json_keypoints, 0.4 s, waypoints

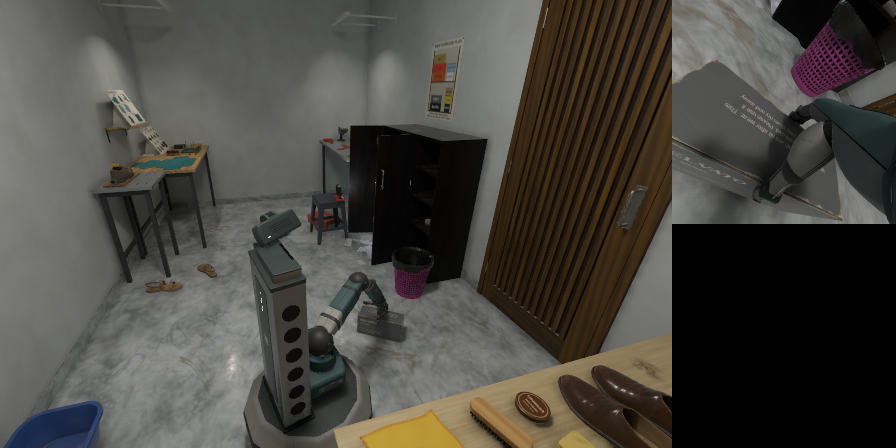R 651 331 130, 1 -7 -100, 84 54 -3, 96, tips 15 -14 121, 21 107 122, 4 109 123. Base. Camera -348 -885 1460, 44 80 -41, 88 -48 0
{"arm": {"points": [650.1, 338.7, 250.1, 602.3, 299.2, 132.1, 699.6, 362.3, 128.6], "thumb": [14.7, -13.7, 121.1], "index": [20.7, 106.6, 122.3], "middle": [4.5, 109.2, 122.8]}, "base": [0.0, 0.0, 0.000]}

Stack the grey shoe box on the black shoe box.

{"arm": {"points": [650.3, 338.5, 250.1, 604.2, 300.4, 132.0, 697.7, 361.1, 128.6], "thumb": [16.7, 22.3, 124.1], "index": [19.9, 78.6, 128.3], "middle": [4.5, 90.3, 125.9]}, "base": [0.2, 0.0, -0.001]}
